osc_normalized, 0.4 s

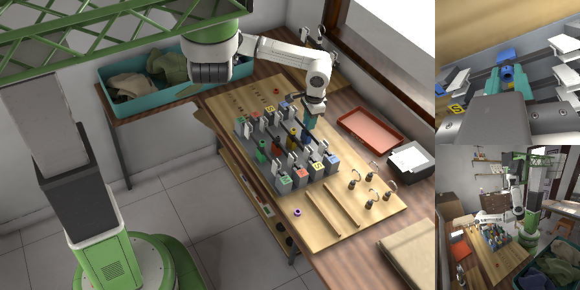R 728 31 118, 0 0 -100, -18 -98 0, 22. Base. Camera -27 -802 1223, 28 60 -75, 90 -44 -2

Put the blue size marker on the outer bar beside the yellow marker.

[0.000, 0.000, 0.000, 0.000, 0.000, 0.000, 0.31, 0.000, 0.000, 0.000]
